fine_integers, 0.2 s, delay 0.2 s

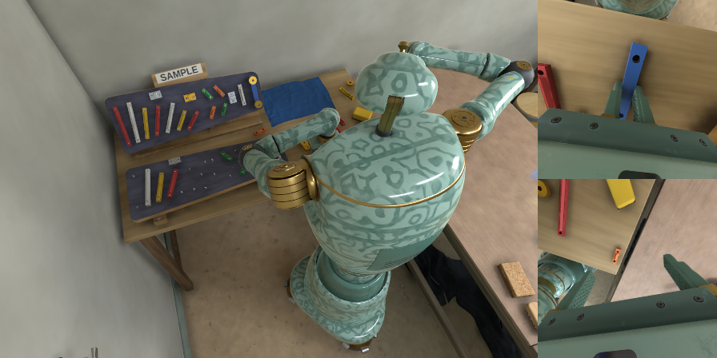R 389 -311 175, 1 1 -100, 56 -83 0, 110. L 362 -7 14, 0 0 -100, 8 100 0, 18. Base. Camera -357 405 1120, 53 -14 -84, -32 -94 -5
38866,-31079,17535,-29996,-9232,-178,11000,36237,-704,1395,-1313,-31345,-7,1772,0,0,0

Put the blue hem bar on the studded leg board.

38867,-31084,17534,-29997,-9232,-178,11000,36227,-761,4918,-1298,-31360,11,22,-1,1,4
